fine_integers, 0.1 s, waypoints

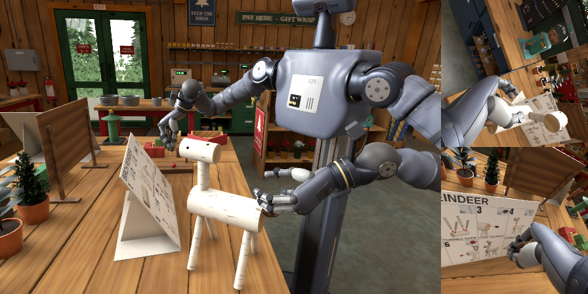R 459 -316 244, 5 26 -96, 59 -78 -18, 0, tips 15 37 124, 21 47 124, 3 56 126, -13 47 121, -28 49 109. L 464 197 304, 30 -94 -16, -77 -34 54, 38, tips 15 -21 124, 24 -74 125, 6 -74 125, -10 -40 66, -22 -40 60. Base. Camera 832 552 562, -54 -77 -33, -82 56 2
45936,-31636,24435,-27560,-8966,-1878,0,1473,3742,12395,2133,4695,12449,343,5573,12567,-1297,4721,12114,-2773,4895,10943,46383,19674,30439,17225,-6191,9408,3789,1468,-2074,12420,2396,-7353,12515,606,-7373,12501,-981,-4007,6565,-2152,-3953,5976,0,0,0

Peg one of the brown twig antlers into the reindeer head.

48059,-25170,27992,-26361,-11980,-2636,0,1390,4625,12109,2067,4301,12288,434,4835,12287,-1297,4797,12208,-2768,4949,10935,46369,19681,30445,17161,-6019,9524,3772,1480,-2050,12422,2393,-7359,12513,603,-7379,12498,-982,-4011,6579,-2067,-3942,5899,-25,-3,8
